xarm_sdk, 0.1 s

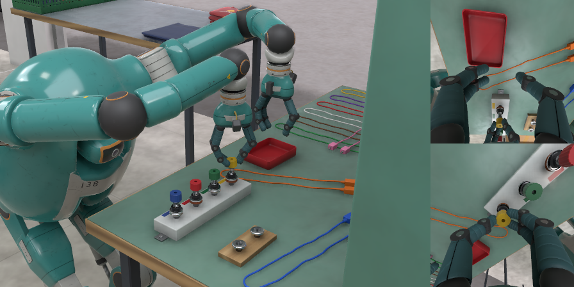R 434 161 101, 0 1 -100, -66 -75 -1, 15, tips 0 -17 145, 12 15 146, -12 16 146. L 428 346 121, 0 0 -100, 100 1 0, 46, tips 0 32 146, 12 -31 147, -12 -31 147. Base. Camera 1192 -771 704, -60 68 -42, 75 66 0
right.set_servo_cartesian([434.3, 160.9, 101.4, -179.6, 0.1, -41.1])
right.set_gripper_position(101)
right.move_thumb(0.0, -16.7, 145.0)
right.move_index(11.5, 15.2, 145.6)
right.move_middle(-11.5, 15.8, 146.4)
left.set_servo_cartesian([427.5, 345.8, 120.9, 179.7, 0.1, 90.7])
left.set_gripper_position(309)
left.move_thumb(0.0, 32.2, 145.6)
left.move_index(11.5, -30.7, 146.6)
left.move_middle(-11.5, -30.7, 146.6)
base.move(0.0, 0.0, 0.0)

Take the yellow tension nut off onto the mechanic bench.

right.set_servo_cartesian([435.1, 160.2, 101.5, -179.7, 0.1, -35.8])
right.set_gripper_position(3)
right.move_thumb(0.0, -7.0, 140.9)
right.move_index(11.5, 5.4, 142.0)
right.move_middle(-11.5, 7.1, 143.4)
left.set_servo_cartesian([427.6, 345.5, 120.3, 179.8, 0.1, 90.7])
left.set_gripper_position(308)
left.move_thumb(0.0, 31.6, 145.8)
left.move_index(11.5, -30.6, 146.8)
left.move_middle(-11.5, -30.6, 146.8)
base.move(-0.2, 0.1, 0.0)
